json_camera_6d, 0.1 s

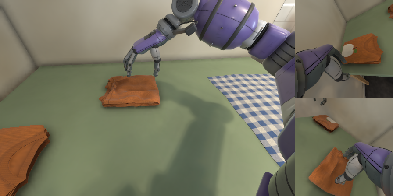R -14 -89 462, -9 77 63, -99 0 -13, 77, tips 15 3 125, 21 96 126, 4 94 125, -12 95 122. L -366 167 132, 0 76 65, 58 53 -62, 35, tips 15 -22 124, 21 -72 125, 4 -72 125, -12 -73 121. Base. Head -43 40. Camera 1131, 0 -76 -64
{"right": {"position": [-0.014, -0.089, 0.462], "rotation": [0.103, 0.639, -0.762, -0.991, -0.001, -0.135], "gripper": 0.077, "thumb": [0.015, 0.003, 0.125], "index": [0.021, 0.096, 0.126], "middle": [0.004, 0.094, 0.125], "ring": [-0.012, 0.095, 0.122]}, "left": {"position": [-0.366, 0.167, 0.132], "rotation": [0.817, -0.371, 0.442, 0.577, 0.527, -0.624], "gripper": 0.035, "thumb": [0.015, -0.022, 0.124], "index": [0.021, -0.072, 0.125], "middle": [0.004, -0.072, 0.125], "ring": [-0.012, -0.073, 0.121]}, "base": [0.000, 0.000, 0.000], "head": [-0.749, 0.700]}

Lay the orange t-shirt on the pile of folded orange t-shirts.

{"right": {"position": [0.000, -0.093, 0.467], "rotation": [0.102, 0.639, -0.763, -0.991, 0.000, -0.133], "gripper": 0.071, "thumb": [0.015, 0.003, 0.124], "index": [0.021, 0.090, 0.125], "middle": [0.004, 0.089, 0.125], "ring": [-0.012, 0.091, 0.122]}, "left": {"position": [-0.366, 0.167, 0.132], "rotation": [0.817, -0.371, 0.442, 0.577, 0.527, -0.624], "gripper": 0.035, "thumb": [0.015, -0.022, 0.124], "index": [0.021, -0.072, 0.125], "middle": [0.004, -0.071, 0.125], "ring": [-0.012, -0.072, 0.121]}, "base": [0.000, 0.000, 0.000], "head": [-0.748, 0.700]}
